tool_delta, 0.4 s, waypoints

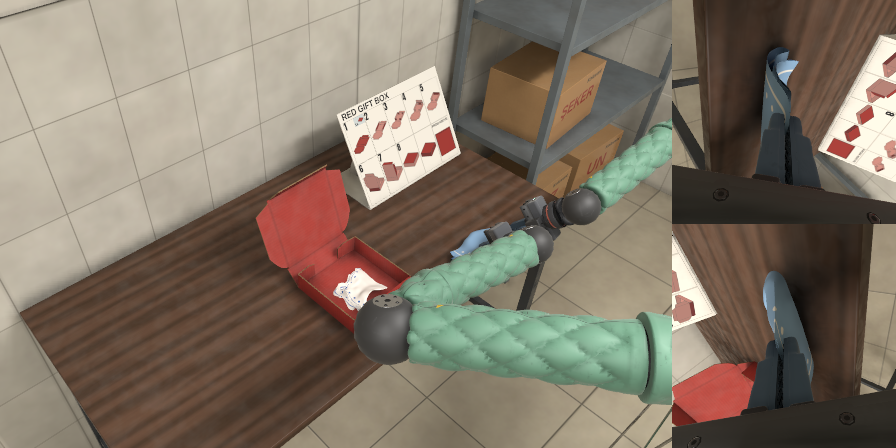R 452 1110 1183, -64 69 34, 48 70 -53, 2. L 378 1108 1119, -28 69 66, -48 -70 53, 2. Base. Camera 1214, 0 68 74, 100 0 0

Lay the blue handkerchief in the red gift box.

R444401481449500513498 L540599458550500487498 B500500500
